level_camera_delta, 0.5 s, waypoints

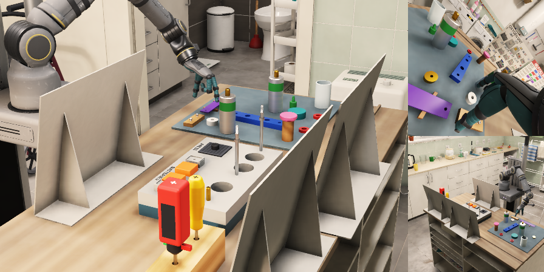R -3 613 1747, 5 100 -5, 71 -7 -70, 55, tips 13 -7 104, 13 85 105, 5 37 62. Base. Camera 689, -1 39 92, 100 1 0

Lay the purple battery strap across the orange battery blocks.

R529528591499466498501t500500500i500500500m500500500 B500500500
